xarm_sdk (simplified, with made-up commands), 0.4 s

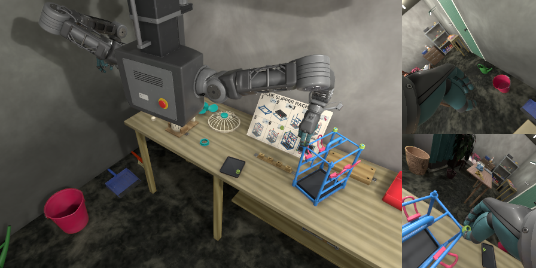R 255 -570 297, 0 0 -100, -99 11 0, 11, tips 15 34 124, 24 59 125, 6 60 125, -10 43 56. L 113 522 453, -1 1 -100, 95 -30 -1, 26, tips 15 -26 124, 24 -68 126, 6 -67 125, -10 -40 66. Base. Camera -733 -682 1078, 64 44 -63, 55 -84 -3
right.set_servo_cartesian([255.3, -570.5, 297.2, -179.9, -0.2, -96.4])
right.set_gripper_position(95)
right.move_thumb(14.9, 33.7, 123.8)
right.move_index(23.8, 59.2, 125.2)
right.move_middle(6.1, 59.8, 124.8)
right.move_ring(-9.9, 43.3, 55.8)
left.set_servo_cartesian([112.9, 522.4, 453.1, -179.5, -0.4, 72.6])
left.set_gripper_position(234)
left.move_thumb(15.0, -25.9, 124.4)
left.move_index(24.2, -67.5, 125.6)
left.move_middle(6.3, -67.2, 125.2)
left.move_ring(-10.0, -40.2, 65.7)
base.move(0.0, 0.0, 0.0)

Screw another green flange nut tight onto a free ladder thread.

right.set_servo_cartesian([254.5, -571.1, 294.8, -179.9, -0.2, -124.9])
right.set_gripper_position(0)
right.move_thumb(15.8, 43.0, 121.0)
right.move_index(23.0, 55.4, 123.6)
right.move_middle(5.9, 54.6, 122.6)
right.move_ring(-9.9, 43.4, 55.8)
left.set_servo_cartesian([113.0, 522.6, 453.2, -179.5, -0.4, 72.6])
left.set_gripper_position(237)
left.move_thumb(15.1, -25.1, 124.5)
left.move_index(24.3, -68.4, 125.8)
left.move_middle(6.3, -68.1, 125.5)
left.move_ring(-10.0, -40.6, 65.4)
base.move(0.2, 0.0, 0.0)
